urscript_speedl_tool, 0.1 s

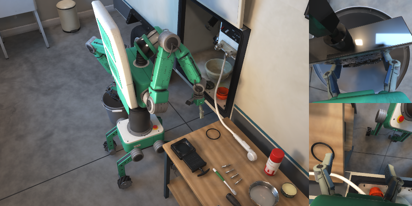R 253 1324 1310, 0 100 0, -39 0 92, 116. L -374 1755 1927, -11 98 -18, -85 0 53, 96. Base. Camera 2037, -1 69 72, 100 1 0

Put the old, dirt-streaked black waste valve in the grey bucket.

speedl(in_tool([0.000, 0.000, 0.000, 0.00, 0.00, 0.00]), a=5) # right
rq_move(0) # right
speedl(in_tool([-0.049, -0.003, 0.260, 0.00, 0.00, 0.00]), a=5) # left
rq_move(63) # left
set_base([0.000, 0.000, 0.00])
